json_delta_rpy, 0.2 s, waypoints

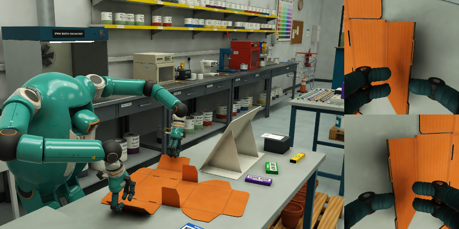R 462 -255 851, 1 34 -94, 3 94 34, 21, tips 0 -17 125, 12 21 131, -12 21 131. L 470 251 851, -1 -33 -95, 1 95 -33, 21, tips 0 17 125, 12 -21 130, -12 -21 130. Base. Camera 990 -1254 1438, -33 92 -23, 94 34 1

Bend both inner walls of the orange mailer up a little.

{"right": {"position": {"x": 1.0, "y": 21.6, "z": 14.2}, "rotation": {"roll": 3.5, "pitch": 0.0, "yaw": 0.0}, "grip": 0.12, "thumb": {"thumb_x": 0.0, "thumb_y": 6.0, "thumb_z": -0.3}, "index": {"index_x": 0.0, "index_y": -0.1, "index_z": 0.4}, "middle": {"middle_x": 0.0, "middle_y": -0.1, "middle_z": 0.4}}, "left": {"position": {"x": -0.1, "y": -20.6, "z": 14.2}, "rotation": {"roll": -3.5, "pitch": 0.5, "yaw": 0.0}, "grip": 0.12, "thumb": {"thumb_x": 0.0, "thumb_y": -6.1, "thumb_z": -0.9}, "index": {"index_x": 0.0, "index_y": -0.1, "index_z": -0.1}, "middle": {"middle_x": 0.0, "middle_y": -0.1, "middle_z": -0.1}}, "base": {"forward": 0.1, "left": 0.1, "turn_left": 0.0}}
